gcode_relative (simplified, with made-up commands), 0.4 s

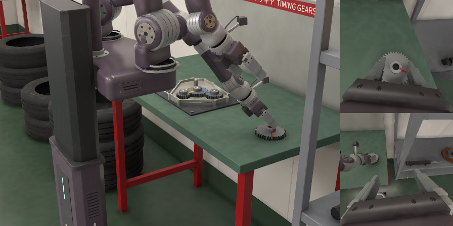R 276 -348 336, 67 -12 -73, 3 -98 18, 94. L 538 -175 57, 65 -23 -73, -35 -94 0, 59. Base. Camera -604 -1395 797, 46 79 -40, 86 -51 -1

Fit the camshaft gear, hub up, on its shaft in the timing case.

T2 G91 G1 X1.3 Y-0.1 Z-1.2
